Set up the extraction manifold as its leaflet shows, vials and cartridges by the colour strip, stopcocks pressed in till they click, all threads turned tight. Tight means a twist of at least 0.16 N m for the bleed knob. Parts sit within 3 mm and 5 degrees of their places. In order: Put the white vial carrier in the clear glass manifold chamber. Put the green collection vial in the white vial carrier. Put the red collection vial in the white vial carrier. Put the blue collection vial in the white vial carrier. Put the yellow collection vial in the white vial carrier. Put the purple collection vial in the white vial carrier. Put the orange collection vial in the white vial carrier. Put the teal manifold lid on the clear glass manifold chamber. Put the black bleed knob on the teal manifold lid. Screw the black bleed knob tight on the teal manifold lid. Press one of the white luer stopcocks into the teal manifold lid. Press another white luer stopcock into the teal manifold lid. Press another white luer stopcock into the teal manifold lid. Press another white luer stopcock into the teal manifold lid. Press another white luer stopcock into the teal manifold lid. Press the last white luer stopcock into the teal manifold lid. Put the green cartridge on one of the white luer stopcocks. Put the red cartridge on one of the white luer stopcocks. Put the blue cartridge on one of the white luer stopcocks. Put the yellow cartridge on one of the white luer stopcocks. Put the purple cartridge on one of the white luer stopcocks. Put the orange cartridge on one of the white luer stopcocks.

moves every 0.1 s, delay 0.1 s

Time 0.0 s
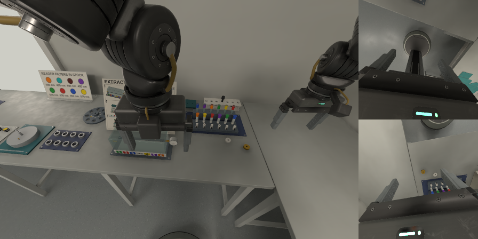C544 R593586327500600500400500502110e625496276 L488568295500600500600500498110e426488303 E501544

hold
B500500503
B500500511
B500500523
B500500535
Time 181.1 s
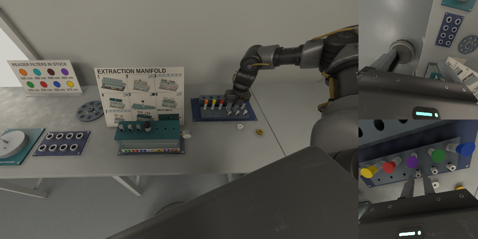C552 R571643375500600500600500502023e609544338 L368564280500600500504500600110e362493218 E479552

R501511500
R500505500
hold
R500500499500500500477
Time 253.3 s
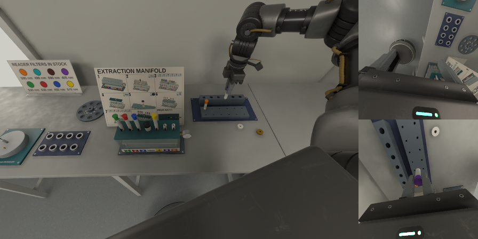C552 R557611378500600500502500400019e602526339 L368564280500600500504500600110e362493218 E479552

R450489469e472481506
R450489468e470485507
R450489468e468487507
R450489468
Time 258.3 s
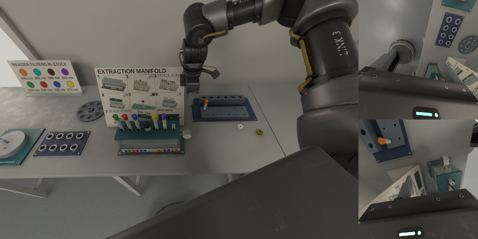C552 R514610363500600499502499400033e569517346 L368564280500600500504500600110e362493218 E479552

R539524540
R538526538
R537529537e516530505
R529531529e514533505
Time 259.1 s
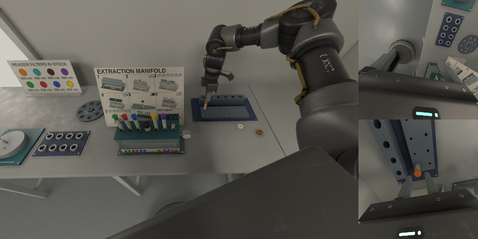C552 R538630386500600499502499400033e579535349 L368564279500600500504500600110e362493218 E479552

R499499500501500500500
R500500500
hold
R500502500
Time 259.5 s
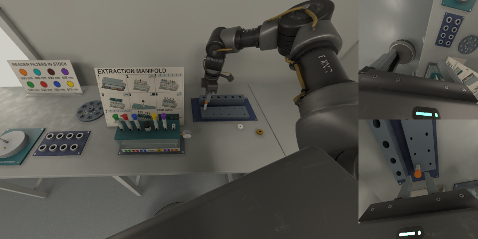C552 R538631386500600500502500400033e580535349 L368564280500600500504500600110e362493218 E479552

R500508499
R500516499
R500523500
R500523501
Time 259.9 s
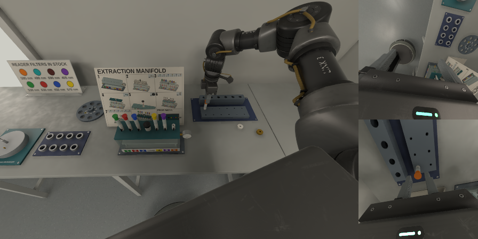C552 R538634386500600500502500400033e580537350 L368564280500600500504500600110e362493218 E479552

R500515500
R500506500
hold
R500499499500500500484
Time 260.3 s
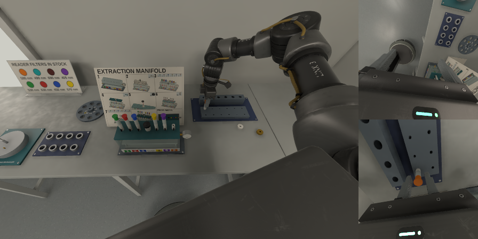C552 R538640386500600500502500400033e578541350 L368564279500600500504500600110e362493218 E479552

hold
R500500500
hold
R500500500500500500496
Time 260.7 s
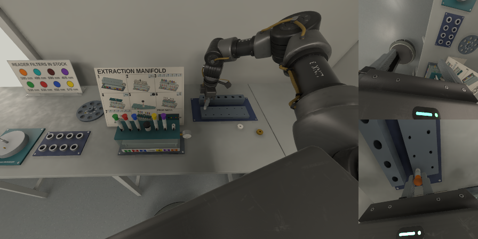C552 R538640386500600500502500400019e579541350 L368564280500600500504500600110e362493218 E479552

hold
R500499500
R500492500
R500482500
R499466498
R498452494e506469493
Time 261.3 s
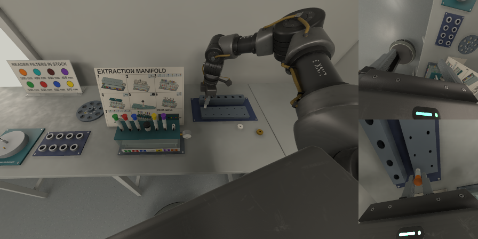C552 R538636386500600500502500400019e579540350 L368564279500600500504500600110e362493218 E479552

R491449484e505466492
R484453471
R478466459
R475476453
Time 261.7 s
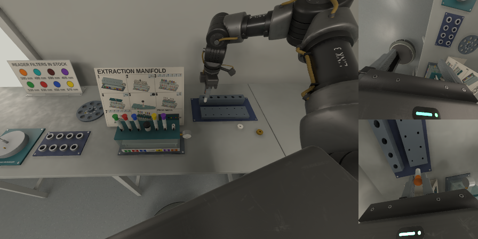C552 R534617379500600500502500400019e582528347 L368564280500600500504500600110e362493218 E479552

R473483449
R471484448e487479496
R471484448e481473495
R470483448e476475495
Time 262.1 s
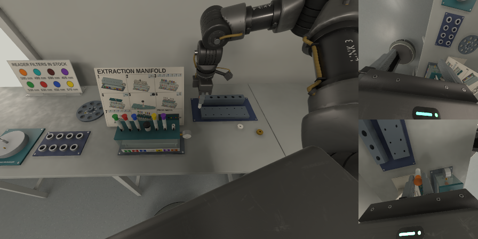C552 R523609359500600501502501400019e580521345 L368564279500600500504500600110e362493218 E479552

R467483451e471481497
R462484455e463483497
R455485463
R451487471
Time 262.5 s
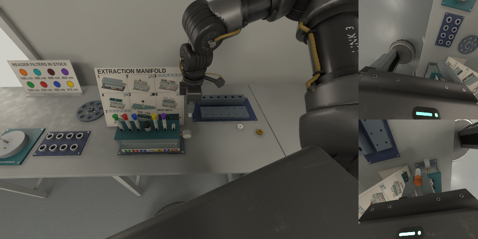C552 R509603341500600500502500400019e569512344 L368564280500600500504500600110e362493218 E479552

R457493480500501500500
R469499488
R485502494
hold
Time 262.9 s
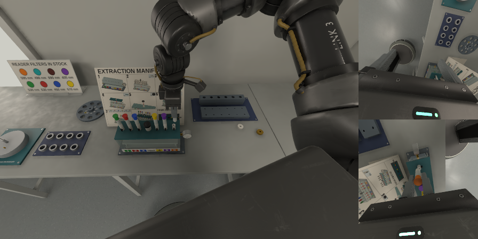C552 R495600334501600501501500400019e553509343 L368564280500600500504500600110e363493218 E479552

hold
hold
hold
R499505500499499500500
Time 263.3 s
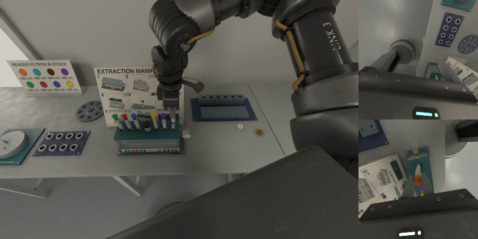C552 R494601333500600500501500400019e550509343 L368564280500600500504500600110e362493218 E479552

R499511500
R500514500498500500500
R500513500
R500512500
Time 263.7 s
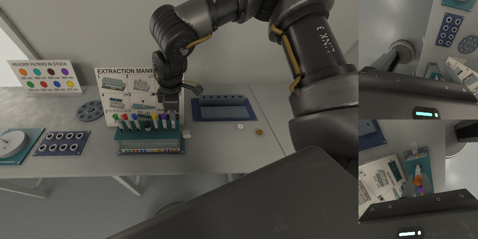C552 R494604333500600498501498400019e550512344 L368564280500600500504500600110e362493218 E479552

R500510500
R500506500
hold
hold
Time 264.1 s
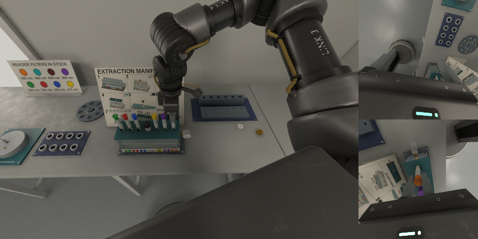C552 R494607334500600499501499400019e550515346 L368564280500600500504500600110e362493219 E479552

hold
R500503500500500500511
hold
hold
